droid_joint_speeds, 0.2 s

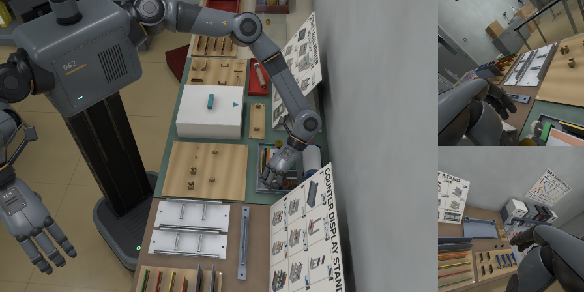R joints 33 72 0 122 69 -97 39, 539 -321 476, 0 0 -100, 100 0 0, 96, tips 17 -13 122, 29 106 123, 6 107 125, -18 107 121. L joints 57 63 -100 58 -11 58 58, 565 291 83, 3 -18 -98, -11 98 -18, 37, tips 10 -19 123, 26 -73 124, 6 -73 124, -13 -40 67. Torso joints 735. Base. Camera 1017 -271 1125, -50 39 -77, 65 76 -5

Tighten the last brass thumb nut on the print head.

[0.02, 0.00, -0.03, -0.02, -0.01, 0.00, 0.00, 0.00, 0.000, 0.000, 0.000, 0.000, 0.000, 0.000, 0.000, 0.000, 0.000, 0.000, 0.000, 0.000, -0.07, 0.23, 0.04, 0.36, -0.06, -0.15, -0.02, 0.66, 0.015, -0.007, 0.000, 0.000, 0.000, 0.000, 0.000, 0.000, 0.000, 0.000, 0.000, 0.000, 0.000, 0.000, 0.000, -0.01]
